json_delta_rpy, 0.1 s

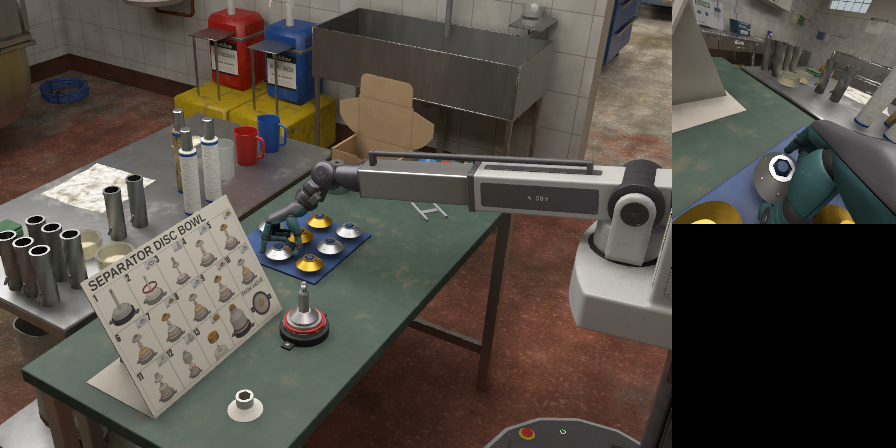R 862 107 29, -10 37 -92, 97 25 0, 44, tips 15 4 122, 15 91 122, 6 36 87, -8 31 78, -18 32 71. Base. Camera 96 1568 1077, 33 -80 -51, -92 -39 1

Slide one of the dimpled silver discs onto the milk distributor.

{"arm": {"grip": 0.42, "thumb": {"thumb_x": 0.1, "thumb_y": 1.0, "thumb_z": 0.0}, "index": {"index_x": 0.0, "index_y": -1.0, "index_z": -0.1}}}
